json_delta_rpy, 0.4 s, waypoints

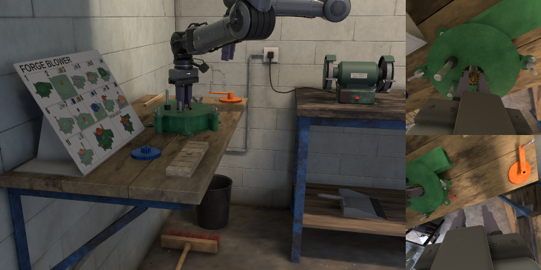R 262 -242 1070, 12 -1 -99, -8 -100 0, 40. L 355 -19 927, 1 0 -100, -50 -87 -1, 21. Base. Camera -130 1231 1217, 30 -91 -29, -95 -32 0

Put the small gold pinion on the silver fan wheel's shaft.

{"right": {"position": {"x": -0.3, "y": -0.2, "z": 0.1}}, "left": {"position": {"x": 0.1, "y": -0.1, "z": -0.2}, "grip": 0.34}}
